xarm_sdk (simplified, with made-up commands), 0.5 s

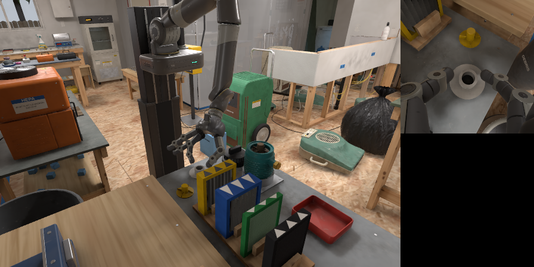R 558 -168 55, 35 -66 -67, -86 -50 4, 45, tips 0 -35 176, 30 124 157, 0 33 178, -30 125 156. Camera 1155 -592 536, -73 52 -45, 59 80 -4
arm.set_servo_cartesian([557.8, -168.4, 54.8, 176.5, -48.1, -57.0])
arm.set_gripper_position(253)
arm.move_thumb(0.0, -35.2, 175.6)
arm.move_index(30.3, 124.3, 156.9)
arm.move_middle(0.0, 33.3, 178.0)
arm.move_ring(-30.3, 125.0, 156.5)

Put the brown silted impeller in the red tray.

arm.set_servo_cartesian([610.7, -121.7, 139.4, 175.5, -43.5, -42.4])
arm.set_gripper_position(188)
arm.move_thumb(0.0, -31.0, 175.5)
arm.move_index(30.3, 124.2, 157.1)
arm.move_middle(0.0, 27.3, 178.0)
arm.move_ring(-30.3, 124.9, 156.7)
